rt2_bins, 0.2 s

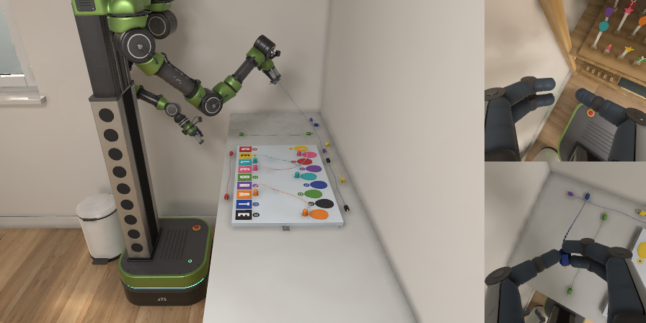R 600 202 1120, 40 29 -87, 50 -87 -6, 6, tips 0 -14 129, 12 5 131, -12 12 130. L 214 254 783, 46 43 -78, 40 -88 -25, 25, tips 0 22 129, 12 -20 130, -12 -21 130. Base. Camera 485 -1478 1629, -3 87 -50, 100 2 -3

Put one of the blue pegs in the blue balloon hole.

0 147 126 161 139 109 131 251 128 128 128 128 128 128 128 128 128 128 128 128 128 128 128 204 128 128 128 128 128 128 128 128 128 128 128 128
